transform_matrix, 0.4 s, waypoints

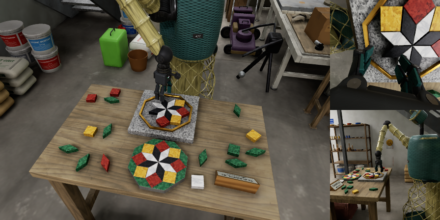R 533 -227 88, 0 0 -100, 85 -53 0, 68. Base. Camera 1458 -282 852, -72 5 -69, 6 100 1
matrix: 0.528 0.849 -0.002 0.533 0.849 -0.528 -0.003 -0.227 -0.003 0.000 -1.000 0.088; gripper: 0.068
base: 0.000 0.000 0.000

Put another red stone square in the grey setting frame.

matrix: 0.837 0.548 -0.008 0.493 0.548 -0.837 -0.009 -0.318 -0.012 0.003 -1.000 0.087
base: 0.000 0.000 -0.001
